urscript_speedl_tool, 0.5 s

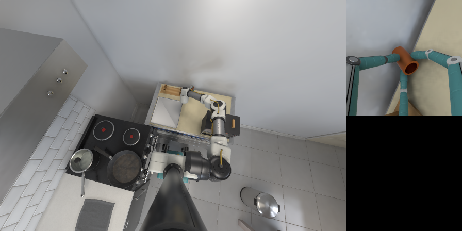R 201 1096 738, 35 57 74, -25 82 -51, 27, tips 0 -16 198, 19 10 199, -20 10 199. Camera 1132, 0 93 36, 100 0 0

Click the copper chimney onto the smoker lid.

speedl(in_tool([0.012, -0.045, -0.054, -0.04, 0.00, 0.00]), a=5)
rq_move(238)
set_thumb([0.000, 0.000, 0.000])
set_index([-0.002, 0.003, 0.001])
set_middle([0.002, 0.001, 0.001])
